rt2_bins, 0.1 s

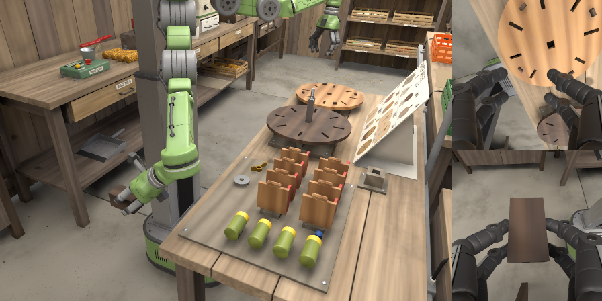R 136 -568 825, -71 1 -71, 2 100 0, 38, tips 18 -26 147, 18 28 146, -18 28 146, -18 -26 146. L 402 441 1027, -5 -13 -99, 94 -35 0, 50, tips 18 33 147, 18 -33 147, -18 -33 147, -18 33 147. Base. Camera 680 -1100 1414, -37 77 -52, 90 44 1

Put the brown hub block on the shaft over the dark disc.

0 128 128 128 128 128 128 209 128 128 128 128 128 128 128 128 128 128 128 128 127 128 128 128 128 128 153 128 128 128 128 128 128 128 128 128 128 128 128 128 128 128
